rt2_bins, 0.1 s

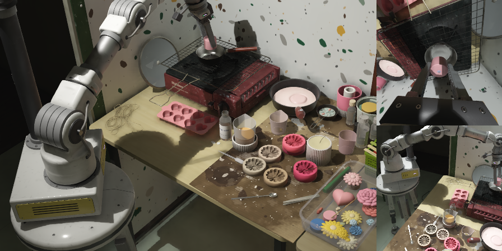R 437 588 184, 22 9 -97, -40 92 -1, 42. Camera 328 -1160 1179, 1 79 -61, 100 -6 -7

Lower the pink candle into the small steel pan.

0 128 129 127 128 128 128 151
